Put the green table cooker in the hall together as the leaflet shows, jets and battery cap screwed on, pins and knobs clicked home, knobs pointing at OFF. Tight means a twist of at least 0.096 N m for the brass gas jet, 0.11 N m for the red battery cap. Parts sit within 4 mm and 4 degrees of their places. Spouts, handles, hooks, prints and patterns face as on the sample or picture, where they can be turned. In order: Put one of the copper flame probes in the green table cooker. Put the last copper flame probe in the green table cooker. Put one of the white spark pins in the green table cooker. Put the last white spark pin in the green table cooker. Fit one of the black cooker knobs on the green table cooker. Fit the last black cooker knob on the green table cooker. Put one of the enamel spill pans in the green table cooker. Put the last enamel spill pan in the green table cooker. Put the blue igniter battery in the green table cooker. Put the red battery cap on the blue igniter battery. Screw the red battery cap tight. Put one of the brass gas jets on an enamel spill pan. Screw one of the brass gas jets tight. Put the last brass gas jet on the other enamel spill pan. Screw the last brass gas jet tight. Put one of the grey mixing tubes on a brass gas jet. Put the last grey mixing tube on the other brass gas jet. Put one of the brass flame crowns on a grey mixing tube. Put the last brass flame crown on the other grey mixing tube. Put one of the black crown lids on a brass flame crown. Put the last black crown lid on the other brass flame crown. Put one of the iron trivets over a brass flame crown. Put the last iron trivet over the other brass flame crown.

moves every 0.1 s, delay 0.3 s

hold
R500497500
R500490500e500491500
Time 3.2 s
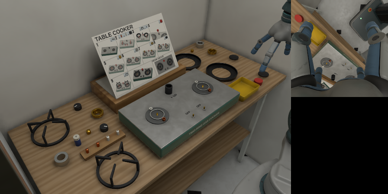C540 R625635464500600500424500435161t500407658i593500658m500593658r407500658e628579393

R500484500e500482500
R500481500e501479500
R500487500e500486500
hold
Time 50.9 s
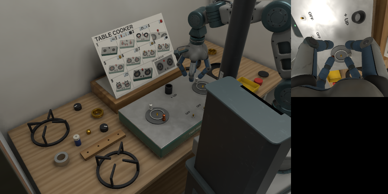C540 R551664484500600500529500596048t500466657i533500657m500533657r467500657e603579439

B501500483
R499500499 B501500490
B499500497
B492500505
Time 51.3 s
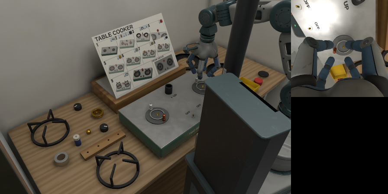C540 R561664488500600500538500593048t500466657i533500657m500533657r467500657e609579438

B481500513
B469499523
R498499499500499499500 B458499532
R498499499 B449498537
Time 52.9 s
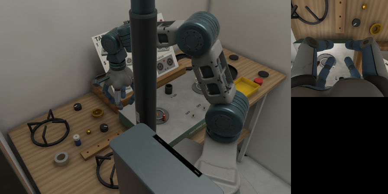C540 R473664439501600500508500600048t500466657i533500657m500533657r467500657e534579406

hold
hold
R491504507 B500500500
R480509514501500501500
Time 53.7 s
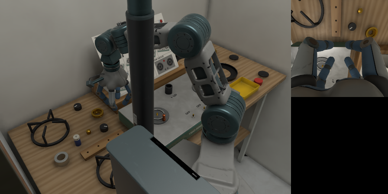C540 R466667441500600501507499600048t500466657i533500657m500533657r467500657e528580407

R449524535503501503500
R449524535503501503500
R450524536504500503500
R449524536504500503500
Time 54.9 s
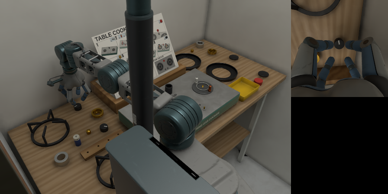C540 R412693480493599509510492599048t500466657i533500657m500533657r467500657e472627427

hold
hold
R500508500
R500516500
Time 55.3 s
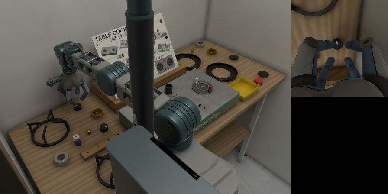C540 R411693480492599510510491599048t500466657i533500657m500533657r467500657e471628426

R501524500
R501526500
R500524499
R499518500
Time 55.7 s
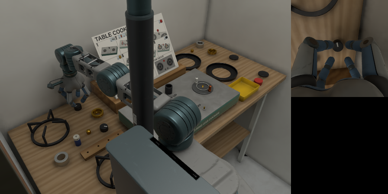C540 R411697480492599510510491599048t500466657i533500657m500533657r467500657e471630426

R499510500
hold
hold
hold
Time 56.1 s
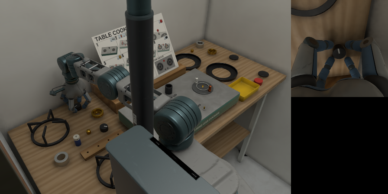C540 R411706480492599510510491599048t500466657i533500657m500533657r467500657e471634427

Rt500504500i496500500m500496500r505500500
hold
Rt500504500i496500500m500496500r505500500
Rt500504500i496500500m500496500r505500500
Rt500504500i496500500m500496500r505500500
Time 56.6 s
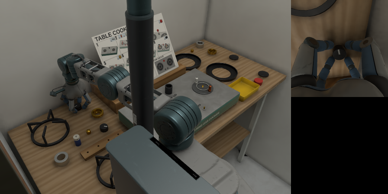C540 R411707480492599510510491599045t500468657i532500657m500532657r469500657e471634427

Rt500504500i496500500m500496500r505500500
Rt500499500i501500500m500496500r500500499
Rt500506497i489500496m500490496r511500495
Rt500522489i467500482m500468482r533500481
Rt500534479i451500463m500453464r548500463
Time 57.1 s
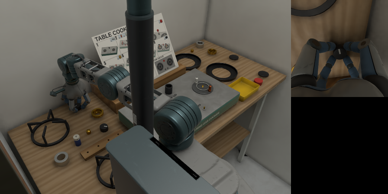C540 R411707480492599510510491599035t500473657i528500658m500527657r474500658e471634427

R501499500t500536475i448500456m500450457r551500456
R501498500t500535476r550500457
R500491500500501500500t500534477
R500481500500503500500t500533478
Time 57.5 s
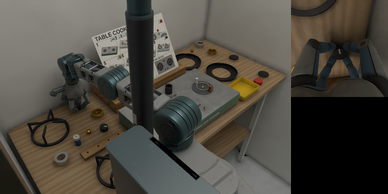C540 R411707480492599510510491599031t500475656i526500657m500524657r476500657e471634427

R503467498499507500500r549500458
R507454496499512499500e503476497
R514447494499516499500e510468496
R521450489498518500500e522461497
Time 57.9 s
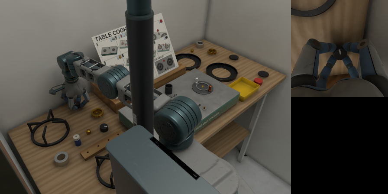C540 R411703480492599510512491599029t500476655i526500657m500524657r477500656e471632427

R531459485498518500500e532458497
R539467481498519499500
R545476476498519499500
R551485474499519499500
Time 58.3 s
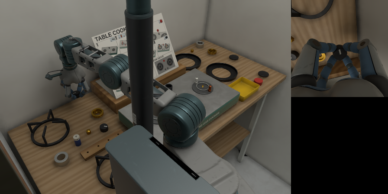C540 R416683478494599510532493594029t500476655i526500657m500524657r477500656e476619426

R556492473499518499500
R558496472498517499500
R559499472498517499500
R559500473499518499500
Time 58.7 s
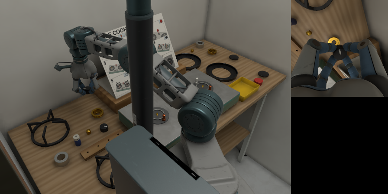C540 R434673469497600510556494582029t500476655i526500657m500524657r477500656e495602421

R560500475499518499500
R561500478499518500500
R563501483499518500500t500533479i449500455m501450456
R564501487499518499500
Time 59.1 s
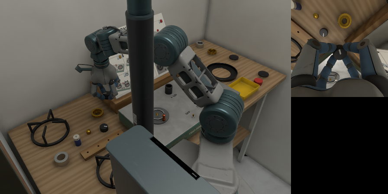C540 R458672457500600509575494566029t500476655i526500657m500524657r477500656e517591414

R564500491499518499500
R564500495499518499500
R564500500499518499500
R564500504500518498500
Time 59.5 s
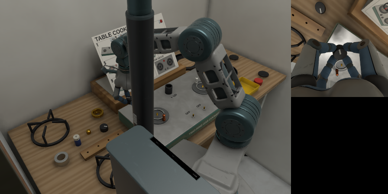C540 R484672450502600509589494544029t500476655i525500657m500524657r477500656e538582405

R563500507500517498500
R563500509500517499500
R564499510501517499500
R564499510501517499500
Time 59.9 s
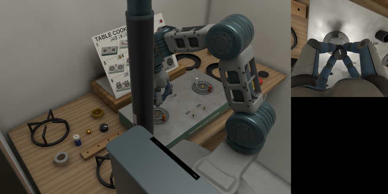C540 R511672449505600508598493520029t500476655i525500657m500524657r477500656e555577399

R562500509501517499500
R560500509501516499500
R551500508501514499500
R538500506501510499500
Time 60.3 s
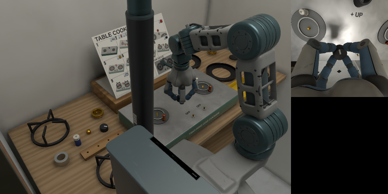C540 R534672452508599507600493498029t500476655i525500657m500524657r477500656e567575394

R523500503501506499500
R510500501500503499500
hold
Rt500533480m501450455r549500459
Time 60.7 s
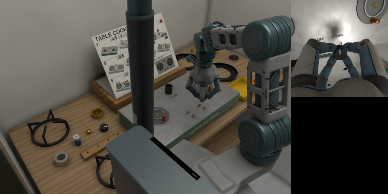C540 R558672456510599506597492476029t500476655i525500657m500524657r477500656e574575391

hold
R499501500
R499510501500501500500
R499521502500502500500
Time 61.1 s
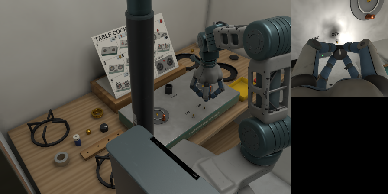C540 R561672456511599506596491473029t500476655i525500657m500524657r477500656e575575391

R499528502e497509510
R499528501
R500522499
R500515500i449500454m501450455
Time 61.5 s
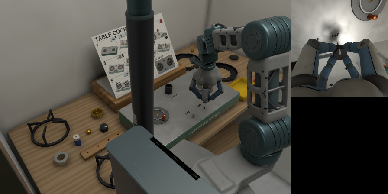C540 R561676456511599506596491472029t500476655i525500657m500524656r477500656e574576393

R500511500m501450455
R501513500i449500455m501450455
R500517500500500500500t500534477i450500458m500451458r550500457
R501521500
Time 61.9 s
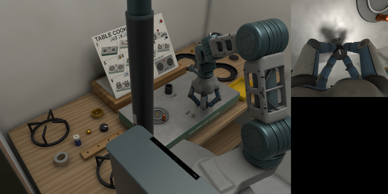C540 R561685457511599506595491471029t500476655i525500657m500524656r477500656e572579397

R501521500
hold
hold
R501514499
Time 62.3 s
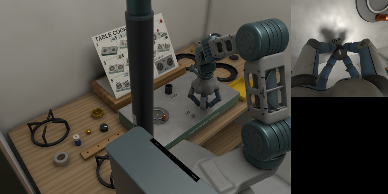C540 R561685457511599508595491470029t500476655i525500656m500524656r478500656e572579397

R502507499
R502500499
R502495498
R501494498
hold
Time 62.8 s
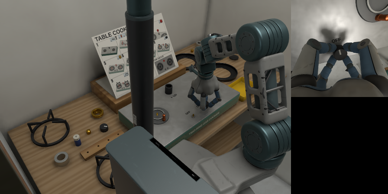C540 R561685457511599507595491471029t500476655i525500656m500524656r477500656e572579397

hold
hold
hold
R500503500
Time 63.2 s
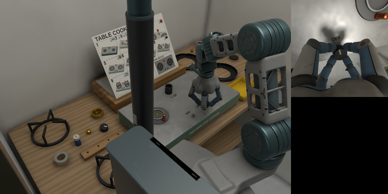C540 R561683456511599506595491471029t500476655i525500656m500524656r477500656e573578396

R500507500
R500509500
R500509500
R500510500
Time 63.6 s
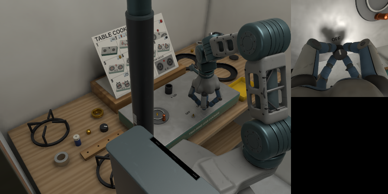C540 R561684456511599506595491471029t500476655i525500656m500524656r477500656e573578396

R500510500
R500509500
R500511500
R500511500
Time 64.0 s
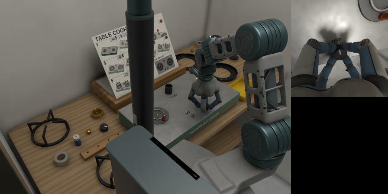C540 R561688456511599506595491471029t500476655i525500656m500524656r477500656e572579398

hold
R500511500
hold
hold
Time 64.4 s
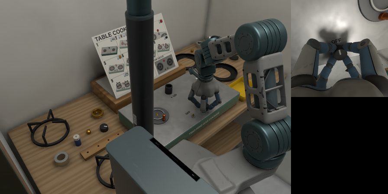C540 R561688456511599507595491471029t500476655i525500656m500524656r477500656e572580398

R500506500t500518491i470500483m500471483r529500483
R500502500t500499500i499500500m500499500r499500500
R500501500t500498500i502500500m500502500r498500500
R500501500t500496500i504500500m500504500r496500500
Rt500495500i506500500m500506500r493500500
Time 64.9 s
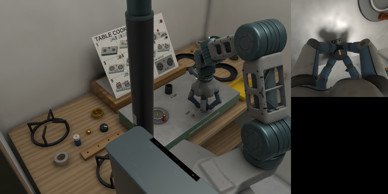C540 R561688456512599507595491471029t500476655i525500656m500524656r477500656e572580398

R500498500t500492501i507500500m500507500r491500500
R500487500t500495502i505500501m500506501r493500501
R498475500m500503501
R485466498499496501500t500499501
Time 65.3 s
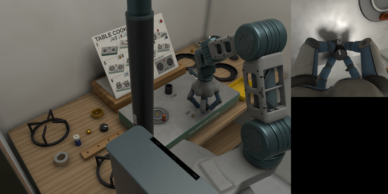C540 R561688456511599506595491471039t500471655i530500657m500529656r472500657e572580398

R468464496498493502500
R450472495497492502500
R439484494497492501500
R434493493498493501500
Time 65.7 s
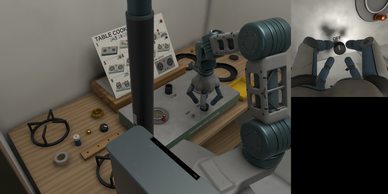C540 R559679456510599506596492473049t500466657i535500658m500534657r466500657e573577394

R433497492498494501500
R433499492499494502500
R433501493499494502500
R434501493499494502500
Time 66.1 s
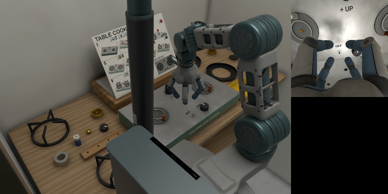C540 R535671454508600504598493484050t500466657i535500658m500534657r466500657e566576395

R434500493499494502500
R434500493499494502500
R434501492499494502500
R434502493499495502500e457518514
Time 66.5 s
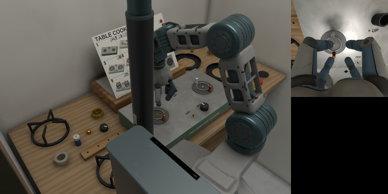C540 R507671451505600503600495493050t500466657i535500658m500534657r466500657e552579402

R434505493499495502500
R436512493499494502500
R439522494499494502500
R450535495500495502500
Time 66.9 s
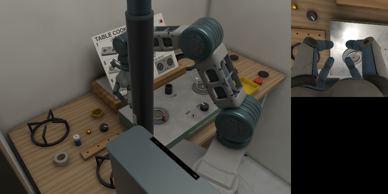C540 R479671448503600502600497501050t500466657i535500658m500534657r466500657e534584408

R463544496500497502500
R479541498
R491531500
R499517500
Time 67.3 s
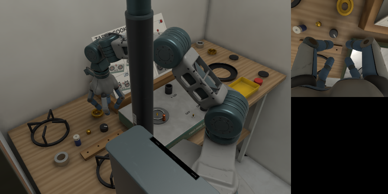C540 R455680445502600500600498509050t500466657i535500658m500534657r466500657e515594413

hold
hold
hold
R500508500
